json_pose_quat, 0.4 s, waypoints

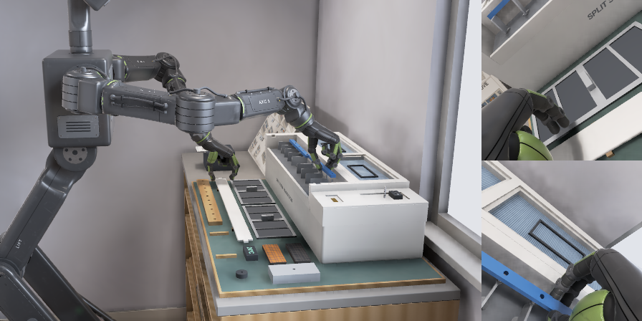R 678 -216 193, 6 1 -100, 100 1 6, 9, tips 15 36 124, 23 59 125, 6 59 125, -10 43 56, -22 42 51. L 448 185 52, 3 0 -100, -100 -1 -3, 48, tips 15 -15 124, 23 -78 125, 6 -78 125, -10 -40 66, -21 -40 59. Base. Camera 197 -1763 639, 15 95 -26, 99 -16 1
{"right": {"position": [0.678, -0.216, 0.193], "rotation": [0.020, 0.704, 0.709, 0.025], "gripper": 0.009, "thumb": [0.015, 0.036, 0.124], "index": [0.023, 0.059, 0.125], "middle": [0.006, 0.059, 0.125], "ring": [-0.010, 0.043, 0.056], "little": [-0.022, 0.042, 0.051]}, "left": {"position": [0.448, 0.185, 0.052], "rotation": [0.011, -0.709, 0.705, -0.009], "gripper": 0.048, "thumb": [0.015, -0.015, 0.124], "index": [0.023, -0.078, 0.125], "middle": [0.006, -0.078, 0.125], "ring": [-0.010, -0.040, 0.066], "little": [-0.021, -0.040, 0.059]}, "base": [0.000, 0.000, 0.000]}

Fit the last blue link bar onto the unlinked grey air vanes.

{"right": {"position": [0.678, -0.216, 0.191], "rotation": [0.029, 0.703, 0.711, 0.020], "gripper": 0.000, "thumb": [0.015, 0.054, 0.117], "index": [0.022, 0.050, 0.121], "middle": [0.005, 0.051, 0.121], "little": [-0.021, 0.041, 0.052]}}
